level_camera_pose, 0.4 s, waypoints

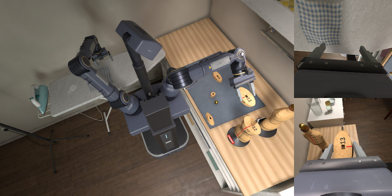R 371 859 407, 26 64 -72, -94 0 -34, 63. L -521 959 849, 0 100 0, 94 0 34, 110. Base. Camera 1260, -17 87 46, 98 19 0
R593715352526564428406500466063 L370740462500600500594500534110 B500500500

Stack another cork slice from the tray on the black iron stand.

R603719323526564428406500465058
